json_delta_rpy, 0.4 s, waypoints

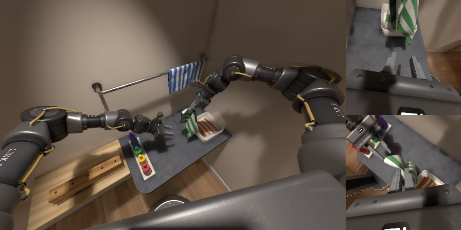R 552 -205 304, 14 45 -88, 94 -33 -2, 8. L 509 -78 182, 9 -75 -65, -99 -11 -1, 36. Base. Head -11 49. Camera 127 -16 772, 65 -13 -75, -20 -98 0

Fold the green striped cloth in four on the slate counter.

{"right": {"position": {"x": 9.8, "y": 1.2, "z": 17.4}, "rotation": {"roll": 1.5, "pitch": -0.9, "yaw": 12.2}, "grip": 0.04}, "left": {"position": {"x": 13.9, "y": 3.6, "z": 20.8}, "rotation": {"roll": -6.5, "pitch": -0.7, "yaw": 1.8}, "grip": 0.31}}
